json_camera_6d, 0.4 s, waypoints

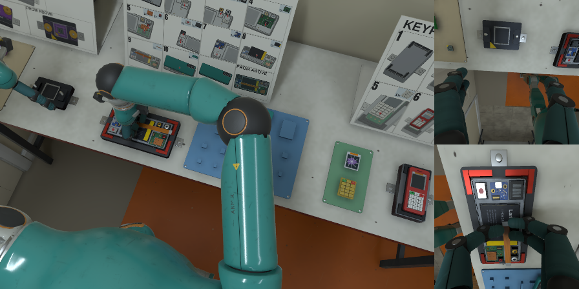R -208 -54 993, 1 32 95, 26 -91 31, 5, tips 0 -12 130, 12 10 131, -12 10 131. L -464 -111 895, 2 32 95, 96 26 -11, 126, tips 0 75 145, 12 -74 147, -12 -74 147. Base. Camera 1794, -1 -33 -94
{"right": {"position": [-0.208, -0.054, 0.993], "rotation": [-0.965, -0.245, 0.090, 0.261, -0.915, 0.308], "gripper": 0.005, "thumb": [0.000, -0.012, 0.130], "index": [0.012, 0.010, 0.131], "middle": [-0.012, 0.010, 0.131]}, "left": {"position": [-0.464, -0.111, 0.895], "rotation": [0.287, -0.908, 0.304, 0.958, 0.265, -0.112], "gripper": 0.126, "thumb": [0.000, 0.075, 0.145], "index": [0.012, -0.074, 0.147], "middle": [-0.012, -0.074, 0.147]}, "base": [0.000, 0.000, 0.000]}

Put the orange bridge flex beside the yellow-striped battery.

{"right": {"position": [-0.210, -0.057, 0.985], "rotation": [-0.965, -0.245, 0.091, 0.261, -0.915, 0.308], "gripper": 0.000, "thumb": [0.000, -0.010, 0.128], "index": [0.012, 0.008, 0.130], "middle": [-0.012, 0.008, 0.130]}, "left": {"position": [-0.464, -0.111, 0.895], "rotation": [0.287, -0.908, 0.304, 0.958, 0.265, -0.112], "gripper": 0.126, "thumb": [0.000, 0.075, 0.145], "index": [0.012, -0.074, 0.147], "middle": [-0.012, -0.074, 0.147]}, "base": [0.000, 0.000, 0.000]}
